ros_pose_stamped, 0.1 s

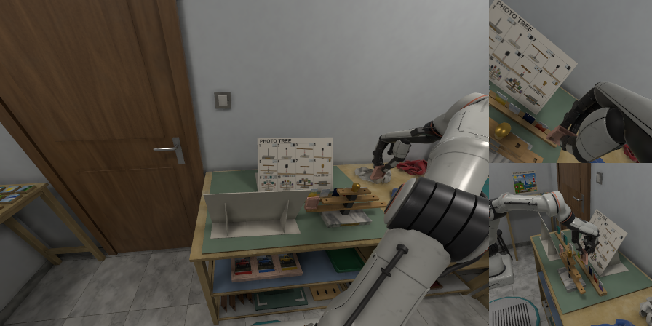R 542 -476 263, 2 -1 -100, 100 -1 2, 7, tips 21 50 176, 34 77 178, 9 79 178, -15 61 80, -31 59 73. Base. Camera 30 146 636, 84 -8 -53, -9 -100 0
pose: {position: {x: 0.5423, y: -0.4758, z: 0.2626}, orientation: {x: 0.711, y: 0.703, z: 0.003, w: 0.009}}
gripper: {position: 0.0068}
thumb: {thumb_x: 0.0211, thumb_y: 0.0501, thumb_z: 0.1763}
index: {index_x: 0.0335, index_y: 0.0774, index_z: 0.1782}
middle: {middle_x: 0.0092, middle_y: 0.0790, middle_z: 0.1776}
ring: {ring_x: -0.0147, ring_y: 0.0611, ring_z: 0.0795}
little: {little_x: -0.0313, little_y: 0.0595, little_z: 0.0726}
base: {forward: 0.0000, left: 0.0000, turn_left: 0.000}

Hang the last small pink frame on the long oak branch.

pose: {position: {x: 0.5323, y: -0.5177, z: 0.2487}, orientation: {x: 0.714, y: 0.700, z: 0.003, w: 0.014}}
gripper: {position: 0.0000}
thumb: {thumb_x: 0.0231, thumb_y: 0.0677, thumb_z: 0.1708}
index: {index_x: 0.0315, index_y: 0.0680, index_z: 0.1748}
middle: {middle_x: 0.0086, middle_y: 0.0717, middle_z: 0.1741}
ring: {ring_x: -0.0150, ring_y: 0.0616, ring_z: 0.0791}
little: {little_x: -0.0306, little_y: 0.0593, little_z: 0.0726}
